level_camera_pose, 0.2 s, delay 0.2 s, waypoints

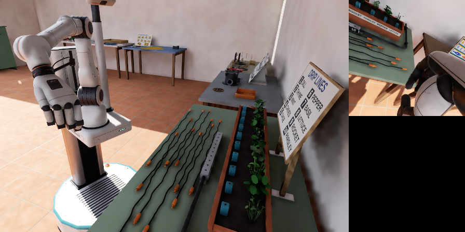R -348 362 635, 0 100 2, 74 1 -67, 4, tips 24 47 155, 26 85 156, 9 62 106, -14 57 94, -30 56 84. Base. Camera 1420, 1 43 90, 100 -3 0
R413591409500600502574501433004t500500500i500500500m500500500r500500500l500500500 B500500500

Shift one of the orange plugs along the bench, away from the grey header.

R430591414504600506578501437004r500501501l501501500
